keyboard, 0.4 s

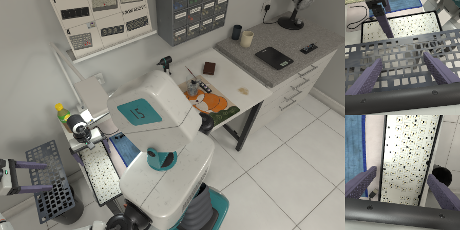R -386 966 516, 1 100 -3, -85 0 -52, 123. L -540 876 375, 55 77 32, 52 -1 -86, 100. Base. Camera 1021, -1 78 62, 100 1 0

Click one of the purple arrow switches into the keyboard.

R> a5 r46 w59 k7 l4 L> x10
